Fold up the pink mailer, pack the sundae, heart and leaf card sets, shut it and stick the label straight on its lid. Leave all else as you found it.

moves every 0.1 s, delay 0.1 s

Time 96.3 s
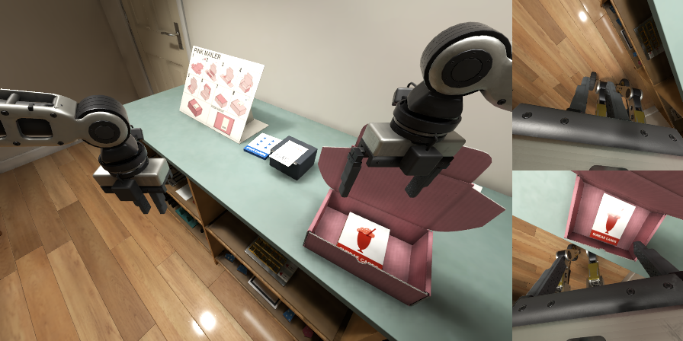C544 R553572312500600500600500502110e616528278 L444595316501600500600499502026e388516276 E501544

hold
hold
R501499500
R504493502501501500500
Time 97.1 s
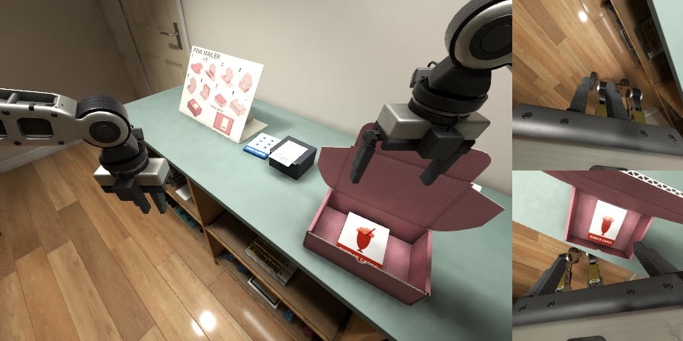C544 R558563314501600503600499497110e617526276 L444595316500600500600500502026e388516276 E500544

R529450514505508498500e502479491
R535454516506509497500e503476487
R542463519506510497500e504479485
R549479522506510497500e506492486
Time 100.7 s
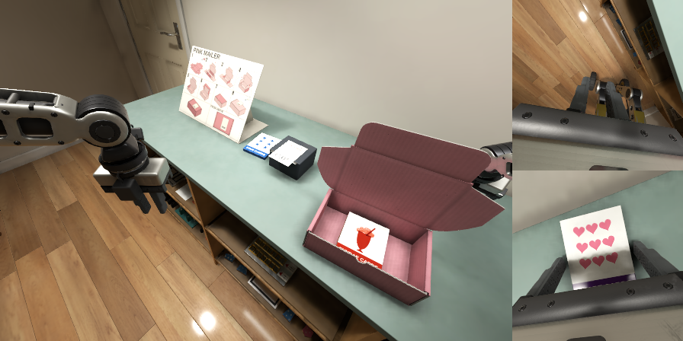C544 R655623360536587534568500427110e614549278 L444595316500600500600500502026e388516276 E500544

R500501500500500500476
R500500500
hold
hold
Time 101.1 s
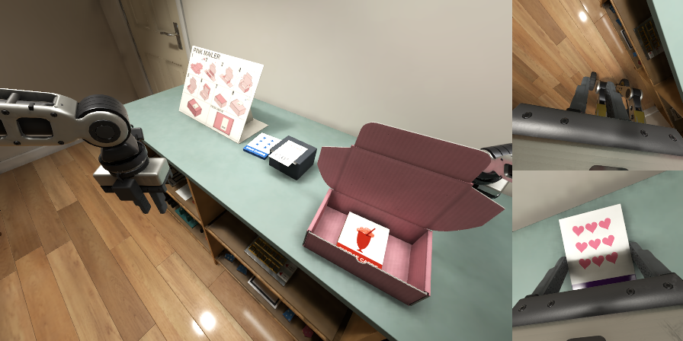C544 R655623360536587534569500427098e614549278 L444595316500600500600500502026e388516276 E500544

R500499500
R500496500
R500491500
R500482500e506487496
R499473500
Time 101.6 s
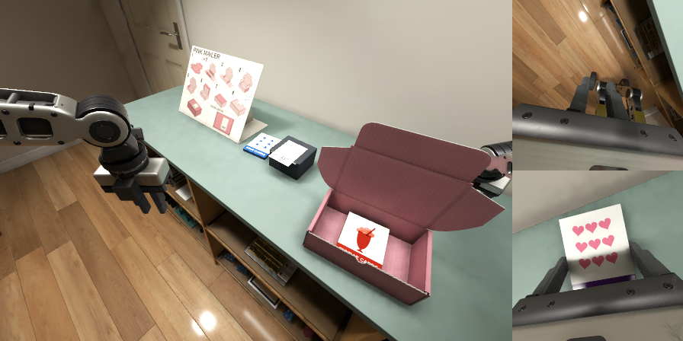C544 R655621360536587534568500427098e615548277 L444595316500600500600500502026e388516276 E500544

R492465498500497500500
R484460496500494500500
R478453495500492500500
R475448495500491500500
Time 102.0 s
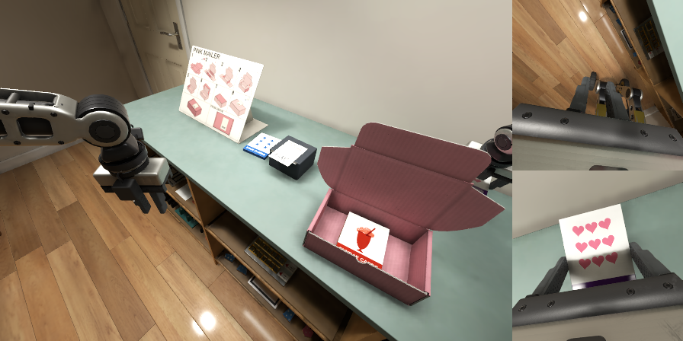C544 R650605359534587537573500431098e620540271 L444595316500600500600500502026e388516276 E500544

R474445495500490500500
R474444494500490500500
R473444494499490500500e505485486
R473444494499490500500e503486490
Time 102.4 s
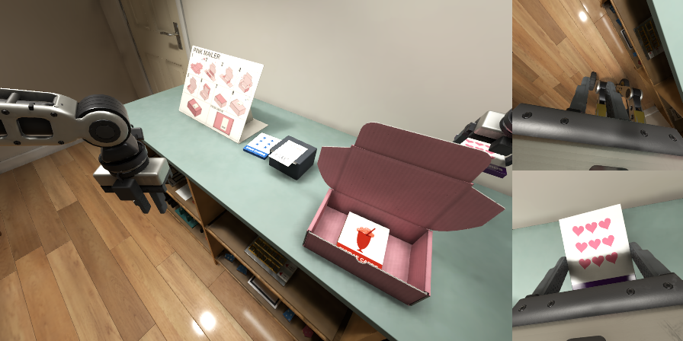C544 R638579356528586542583500444098e626531261 L444595316500600500600500502026e388516277 E500544

R472445494500489501500e502488493
R470447494500489501500e501490495
R463451492500489500500e499488500
R455459490499489500500
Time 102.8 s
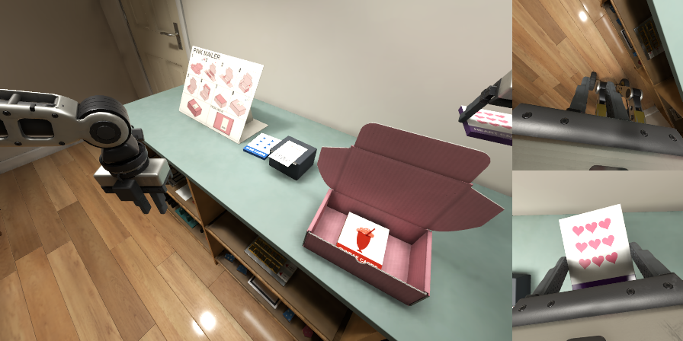C544 R624556352521586546591500457098e626526259 L444595316500600500600500502026e388516277 E500544

R447471488500489500500
R442482487500489500500
R440490486500489500500
R439494485500489501500
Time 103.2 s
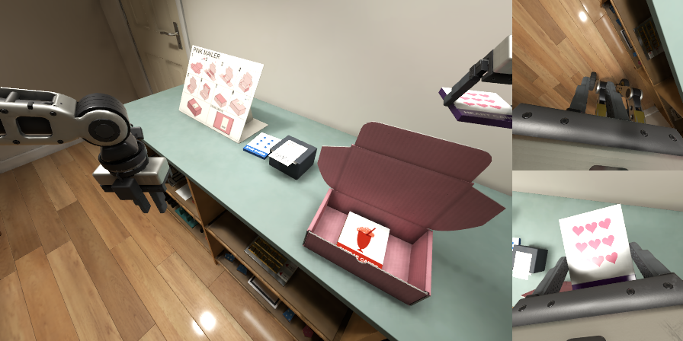C544 R601547346514586549596500472098e626524260 L444594316500600500600500502026e388516276 E500544

R438496485499490501500
R438497485499490500500e492491517
R438497485500489500500e490487518
R439496485500489501500
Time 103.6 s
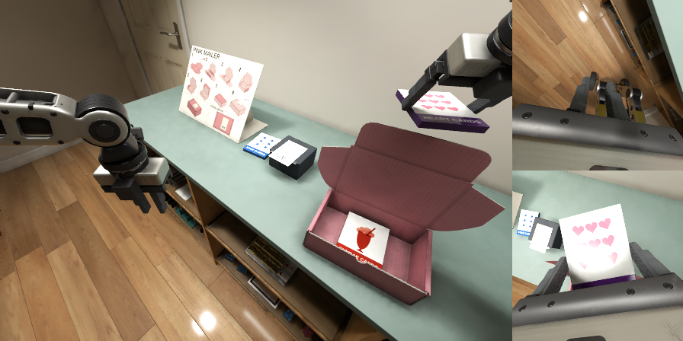C544 R578546340508586550599499485098e624522264 L444595316500600500600500502026e388516276 E500544

R442496485499490501500
R448497486500492500500
R461498490500494500500
R476498494500496501500
